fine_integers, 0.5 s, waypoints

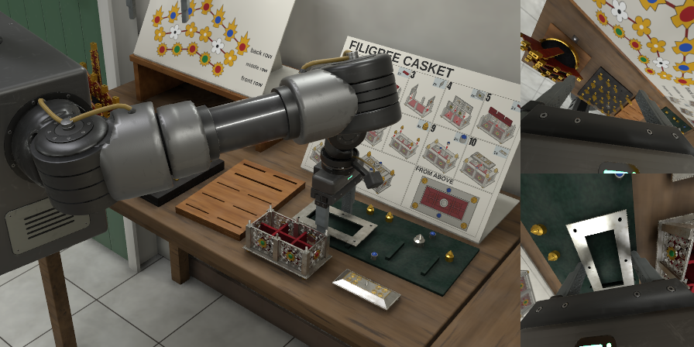R 568 -228 20, 0 0 -100, -97 -24 0, 79. L 536 318 287, 0 0 -100, 64 -77 0, 110. Base. Camera -223 -975 788, 54 66 -52, 78 -63 1
56822,-22830,2046,-24775,19317,3,7914,53566,31809,28735,29506,10682,1,11000,0,0,0

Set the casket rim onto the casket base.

54058,-22819,9354,-24707,19398,-11,6943,53559,31832,28771,29505,10682,5,11000,68,0,7
